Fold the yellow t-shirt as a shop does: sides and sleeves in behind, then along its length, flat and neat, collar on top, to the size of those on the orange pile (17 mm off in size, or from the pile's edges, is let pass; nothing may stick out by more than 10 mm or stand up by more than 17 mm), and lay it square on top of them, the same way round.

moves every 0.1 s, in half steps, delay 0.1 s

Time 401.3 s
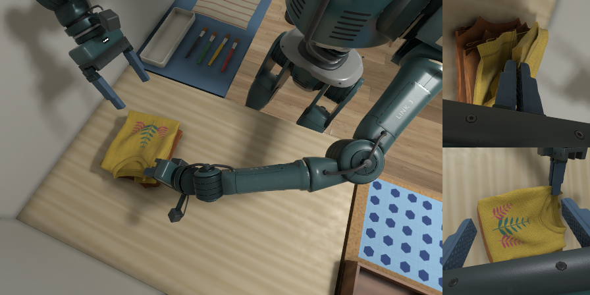C567 R454610328541582460474469409100e453585419 L454649292421556526447417518003e572609289

L503494503500498497500
hold
hold
hold
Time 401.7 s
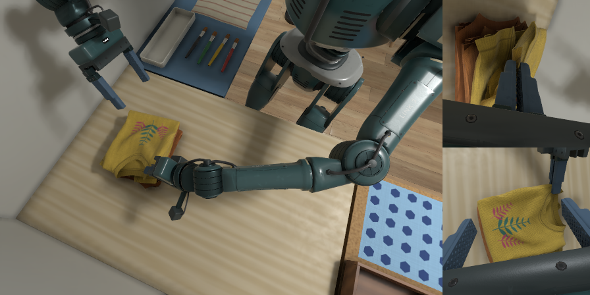C567 R454610328541582460474469409100e453585419 L455647293422557525445418517003e572607287

hold
L501496501499500499500
L503492503
L504488504499500496500
L508486506499500493500
L508482509
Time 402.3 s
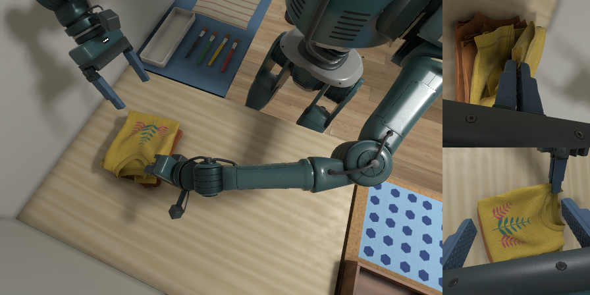C567 R454610328541582460474469409100e453585419 L456646293423559524444419518003e573605286

L508484509499500496500
L508486509497500494500
L510486507499500493500
L510486507499500493500
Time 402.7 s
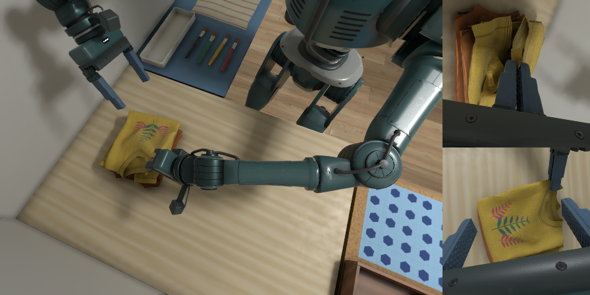C567 R454610328541582460474469409100e453585419 L457643295425562523441421519003e573601284

L508484509497500494500
L510486510497500494500
L510486510500500494500
L511486509500500494500
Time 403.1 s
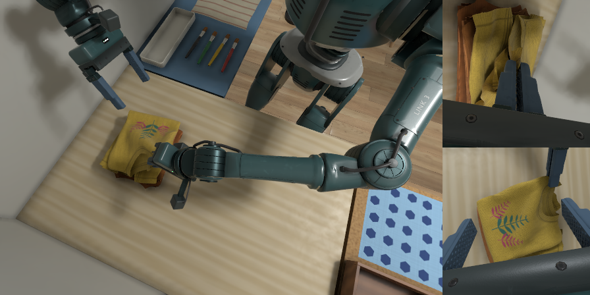C567 R454610328541582460474469409100e453585419 L459640297428565522438424520003e574598282

L511488509499500493500
L513486510
L511486511499500496500
L510490510499502496500
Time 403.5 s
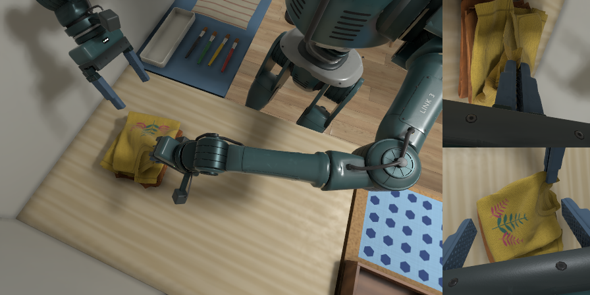C567 R454610328541582460474469409100e453585419 L462637299430568522435427520003e575595281

L508492509499502496500
L507494504499500496500
L506496503
hold
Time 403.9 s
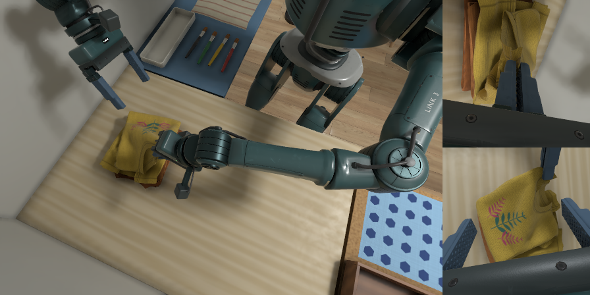C567 R454610328541582460474469409100e453585419 L464635301432571521433429522003e576592280

hold
L500498500
hold
hold
hold
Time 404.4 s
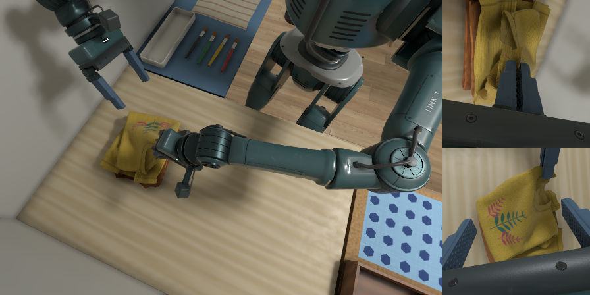C567 R454610328541582460474469409100e453585419 L464634301433571521433429522003e576592280

R493502499501506499497
R484504496504512499500
R476508493504518499497 L499498501
R472510489504524499493 L500496503
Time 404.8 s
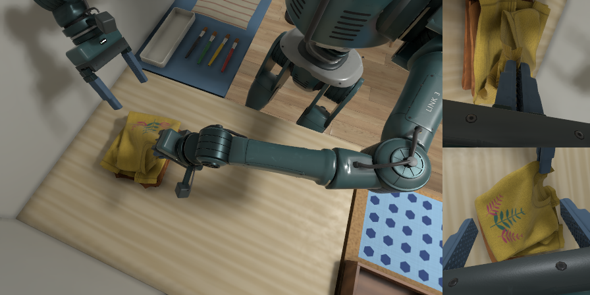C567 R452611327539583460469470410094e453585419 L464634301433571521433429522003e576592280

R469514489504528499500
R470514487504528499496 L500496503
R473514487504526499500
R472512486504528499497 L500496503500500497500
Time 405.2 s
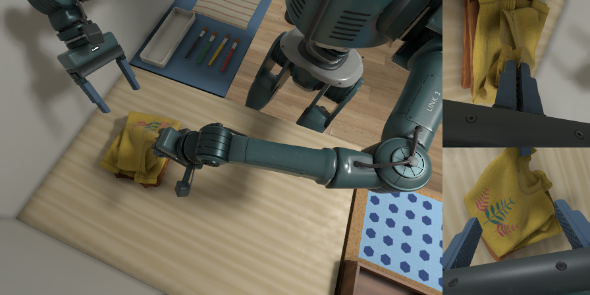C567 R446613325533583456453474416086e453585418 L464634301433571521433429522003e576592280

R473514487504528499500
R475514486504526499496 L500496503
R477516486504526499500
R477514486504528499496 L501496504
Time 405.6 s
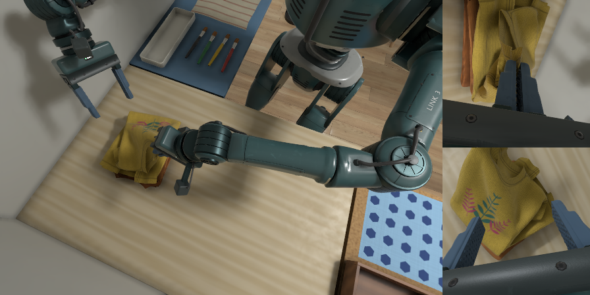C567 R441616322525585453437477426079e454585417 L464633302433572521432430522003e575591280

R477516486504528499500e500492494
R479516484504528499496e500492492 L501496501
R479516484504528499500 L501496501e499490499
R482516484504526499496 L500496503
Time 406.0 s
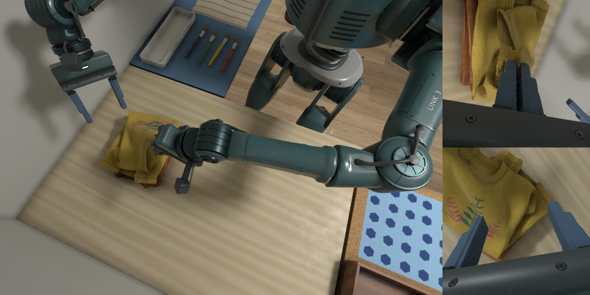C567 R435620318515586451421481442071e454584415 L464632303433572521432430522003e575591280

R482516484503526497500 L500496503
R483518483503528497496
R486518483503528497500 L500496503499500499500
R487518482501528499496 L500496503
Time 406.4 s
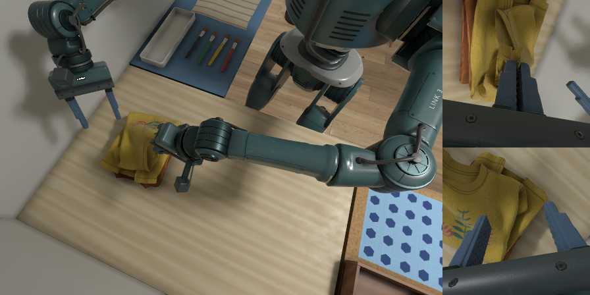C567 R432624315507587452411484458063e454585412 L464632303433572521432430522003e575589280

R487516479501528499500 L500496503
R489518477503526497495 L500498503501500499500
R492518475503526497500 L500498503
R493518476501528499496 L501496501
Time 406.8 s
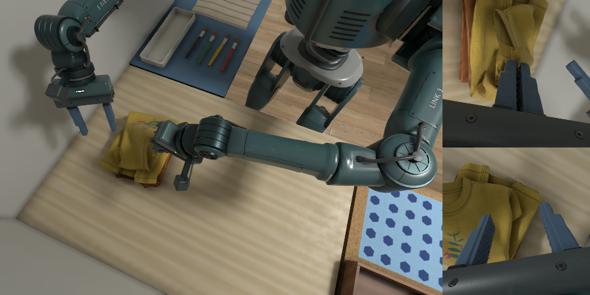C567 R429627311500588452404486474054e455585408 L464631304434572521431431522003e575588280

R496518476501528499500 L503496503
R496520476501528499496 L503496503499500499500
R496522476503528497500 L500498503
R496522476501528496495 L500496503
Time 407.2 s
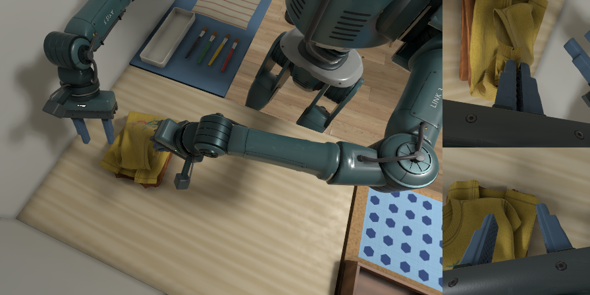C567 R428632305491589455401488497046e456586402 L465630304434573521431431522003e575588280

R499524476500528497500 L500496503
R502526479501528499496 L500494503
R502528482503526497500 L501494504
R502530482503526497497 L501494504
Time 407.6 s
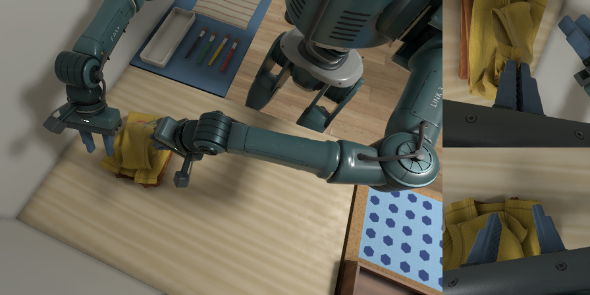C567 R428637300484590459402491518037e458587396 L465629305434573521431431522003e575587280

R502534482501524499500 L501494504500500497500
R503538483500522500500 L500492506
R503540489500518500500 L500492506500500497500
R503538492500512500500 L501492507
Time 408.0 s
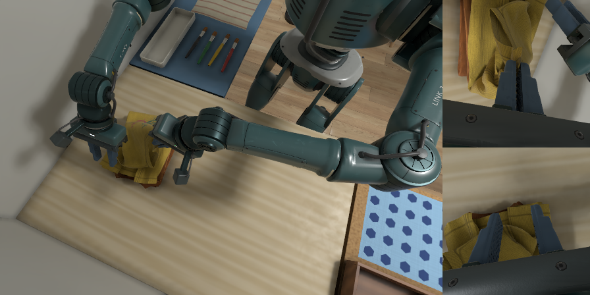C567 R428645297479590463406492534034e461589390 L465628306435573521430432522003e574586280

R504530493500508500500 L503494506499500499500
R501520496500506500497 L501494504
R500510497
hold
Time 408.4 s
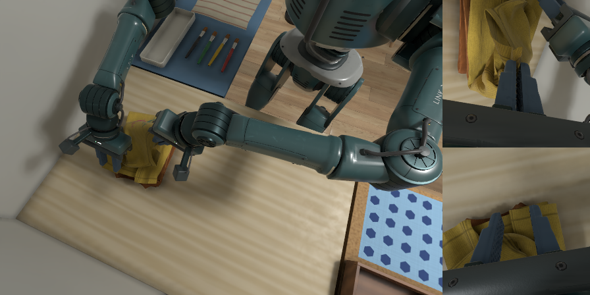C567 R429650295477590464408492539031e462592387 L465627307436574520429433522003e574585280

hold
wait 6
R500502500499500499500
R500506500497500494500
R500510500496498493500
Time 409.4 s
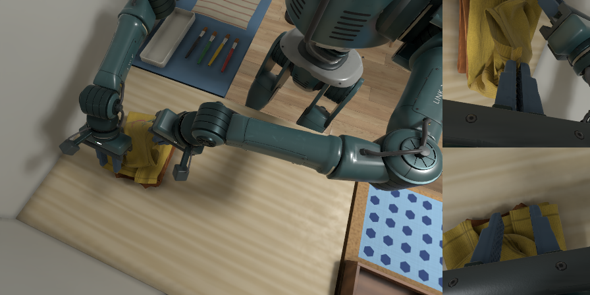C567 R429651295478590464408493539031e463592387 L465626307436574520429433522003e574585280

R500512500
R500512500
R500512500
R501512501
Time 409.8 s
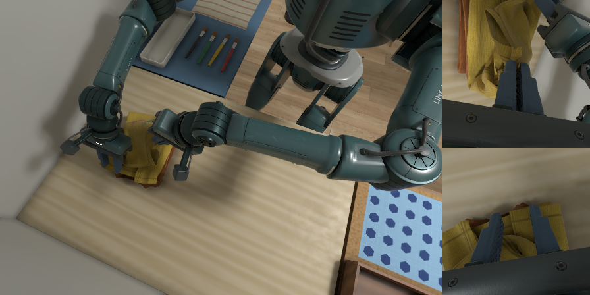C567 R429653295480590462408496539031e463594387 L465626307436574520429433522003e574585280

R501512501
R500512500
R501512499
R500512500
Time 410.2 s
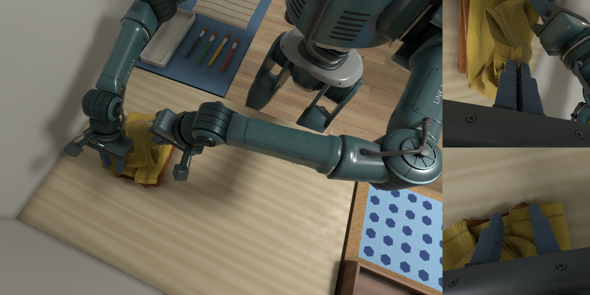C567 R429656295480590462408496539031e463595387 L465626307436574520429433522003e574585280

R500510500
R500508500
R500506500
R500506500
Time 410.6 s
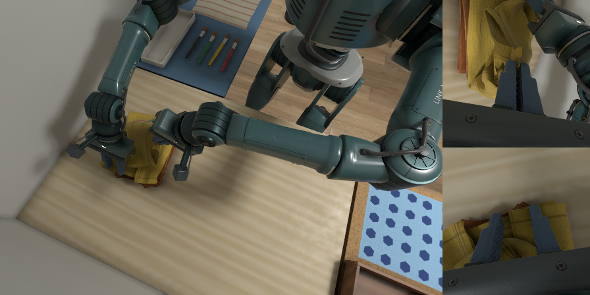C567 R429658295480590462408496539031e463596387 L465626307436574520429433522003e574585280

R500504500
R500504500
R500504500
R500504500
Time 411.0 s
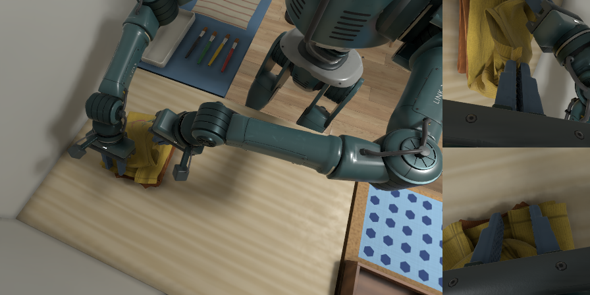C567 R429659295480590462408496539031e464597387 L465626307436574520429433522003e574585280

hold
R500502500
R500504500
hold
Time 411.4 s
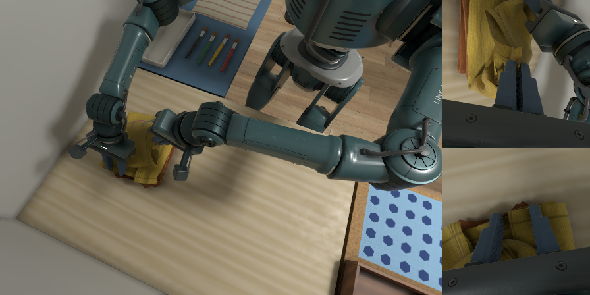C567 R429659295480590462408496539031e464597386 L465626307436574520429433522003e574585280

R500504500
hold
R500504500
R500500500
hold
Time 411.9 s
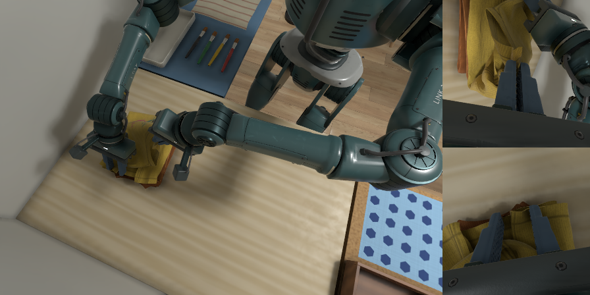C567 R429660295480590462408496539031e464597386 L465626307436574520429433522003e574585280

hold
hold
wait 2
R500502500501500499496
R497502500500498497491
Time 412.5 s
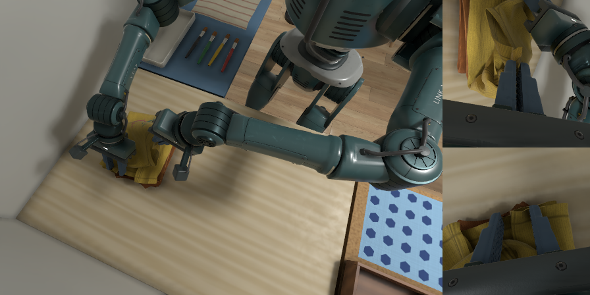C567 R429660295480590462408496539030e464597386 L465626307436574520429433522003e574585280

R497500500
R496500501500500497497
R496500501
R497500500500500500496
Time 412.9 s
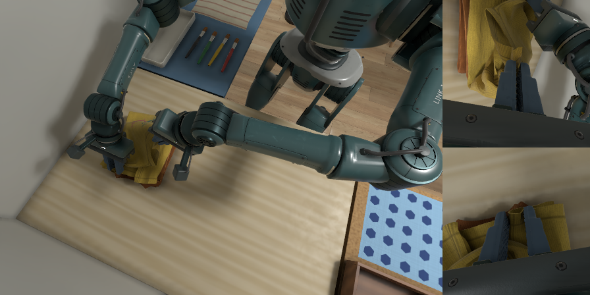C567 R428660296482591462408498538019e464597386 L465626307436574520429433523003e574585280

R496500501
R496500501499500499496
R496502501
R497502503499500499497
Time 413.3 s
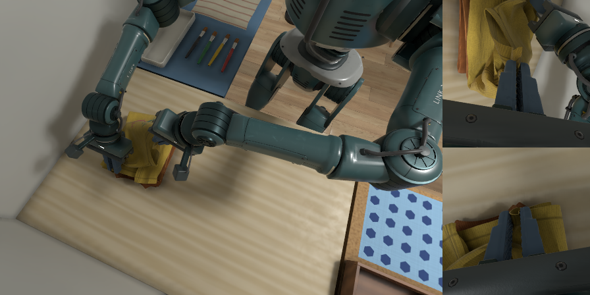C567 R427660296483591462408499538011e464597386 L465626307436574520429433522003e574585280

R497500503
R497500500500500497497
R496500501
R497500500499500499504
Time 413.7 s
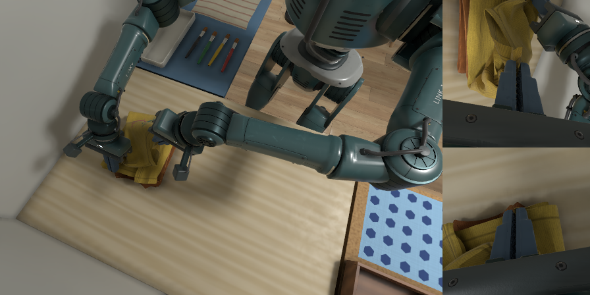C567 R427660296484591461408500538002e464598386 L465626307436574520429433523003e574585280

hold
R499502501500500500500
R500502500500500500495
hold
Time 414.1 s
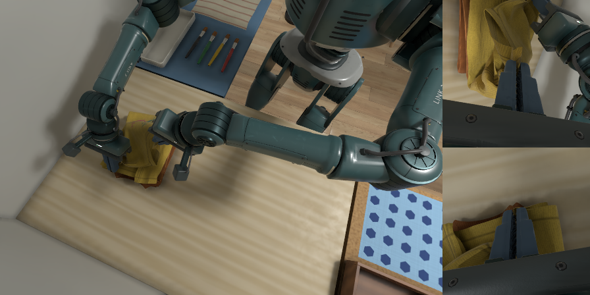C567 R426660296484591461408500538003e464598386 L465626307436574520429433522003e574585280

hold
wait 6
R500498500
R500494500
R501492499
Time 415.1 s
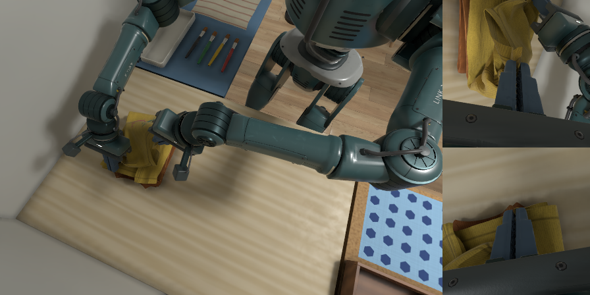C567 R426659296484591461408500538002e464598386 L465626307436574520429433522003e574585280

R503492497
R504492499
R506492497
hold
